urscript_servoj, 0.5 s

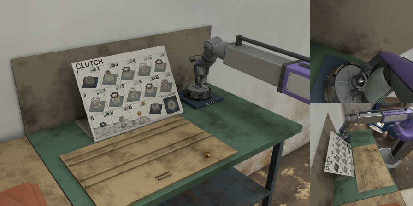R joints -4 91 244 -14 -57 24, 883 38 84, -1 -1 -100, 96 -26 -1, 19, tips 15 21 122, 15 74 123, 7 37 87, -8 31 78, -18 32 70. Torso joints 638. Base. Camera -258 863 656, 80 -42 -44, -46 -89 1
servoj([-0.0733, 1.5821, 0.244, -0.2484, -0.9872, 0.4124])
rq_move(202)
set_thumb([0.015, 0.021, 0.122])
set_index([0.015, 0.074, 0.123])
set_middle([0.007, 0.037, 0.087])
set_ring([-0.008, 0.031, 0.078])
set_little([-0.018, 0.032, 0.070])
set_torso([0.638])
set_base([0.000, 0.000, 0.0000])

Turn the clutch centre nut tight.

servoj([0.0555, 1.5820, 0.275, 0.4550, -1.1108, -0.8274])
set_index([0.015, 0.075, 0.123])
set_little([-0.018, 0.033, 0.070])
set_base([0.000, 0.000, -0.0004])
